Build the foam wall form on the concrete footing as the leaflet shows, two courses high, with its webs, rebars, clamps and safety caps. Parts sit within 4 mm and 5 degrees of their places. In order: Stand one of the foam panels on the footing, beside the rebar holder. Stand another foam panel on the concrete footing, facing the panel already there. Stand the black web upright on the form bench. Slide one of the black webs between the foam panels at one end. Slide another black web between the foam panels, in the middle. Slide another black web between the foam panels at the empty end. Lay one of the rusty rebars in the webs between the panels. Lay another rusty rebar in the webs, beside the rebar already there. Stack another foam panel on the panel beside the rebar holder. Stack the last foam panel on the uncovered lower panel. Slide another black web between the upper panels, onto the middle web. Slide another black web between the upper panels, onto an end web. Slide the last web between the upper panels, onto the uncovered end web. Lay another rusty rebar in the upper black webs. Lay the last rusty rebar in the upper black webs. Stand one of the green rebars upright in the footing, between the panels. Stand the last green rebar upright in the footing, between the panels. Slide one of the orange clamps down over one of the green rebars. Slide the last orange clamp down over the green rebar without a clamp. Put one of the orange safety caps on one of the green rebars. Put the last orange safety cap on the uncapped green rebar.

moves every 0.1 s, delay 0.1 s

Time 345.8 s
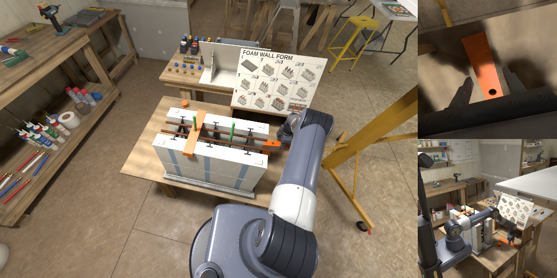C556 R612723393500600500489500401062e586606337 E513556

R499501499500500500460
R500501499500500500460
R500500499500500500460
R500500499500500500460
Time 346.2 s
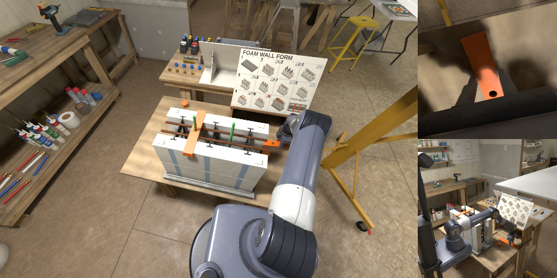C556 R612724394500600500489500401040e586607337 E513556

hold
hold
R500494499
R500487499
R500476499
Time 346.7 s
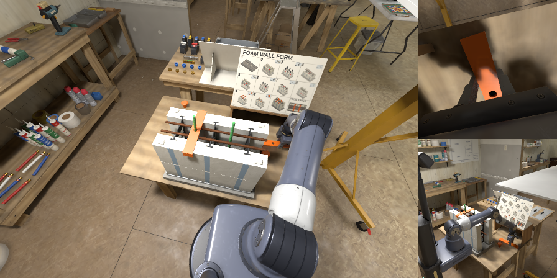C556 R612722393500600500489500401039e585604337 E513556

R500465499
R500454499
R499449499
R499445500500497500500
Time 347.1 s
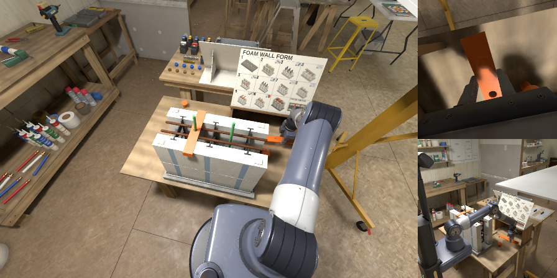C556 R612709393500600501489501401039e585593335 E513556

R500444500499494500500
R500445499499491500500
R500444499500489500500
R499444499500487500500
